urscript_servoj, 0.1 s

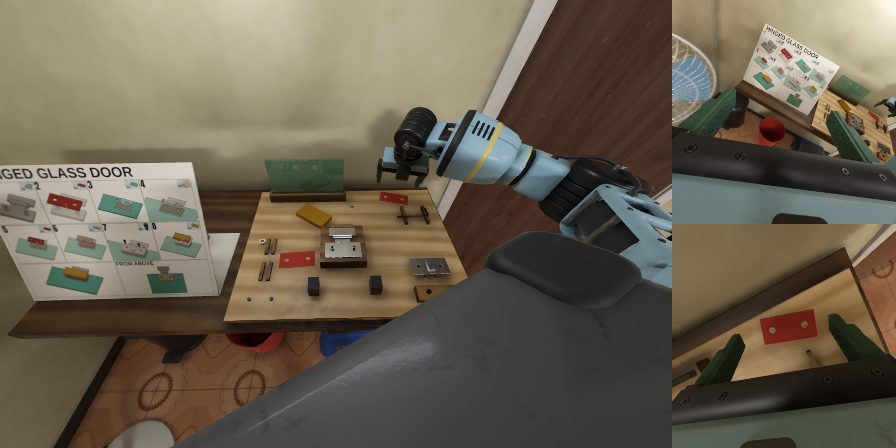R joints 86 61 -64 96 -124 87 71, 562 -451 953, 31 -26 -91, -64 -77 0, 102. L joints 134 144 -42 138 -43 74 5, 165 423 1288, 91 -19 -37, -15 -98 14, 110. Torso joints 452. Base. Head -27 48. Camera 157 -36 1365, 60 -30 -74, -45 -89 0
servoj([1.4953, 1.0730, -1.1095, 1.6754, -2.1627, 1.5159, 1.2352]) # right
rq_move(19) # right
servoj([2.3323, 2.5202, -0.7343, 2.4167, -0.7439, 1.2877, 0.0937]) # left
rq_move(0) # left
set_torso([0.452])
set_base([0.000, 0.000, 0.0000])
set_head([-0.4703, 0.8361])

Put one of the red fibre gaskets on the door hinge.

servoj([1.4833, 1.0753, -1.1136, 1.6646, -2.1798, 1.4969, 1.2424]) # right
set_base([0.000, 0.000, -0.0001])
set_head([-0.4682, 0.8360])
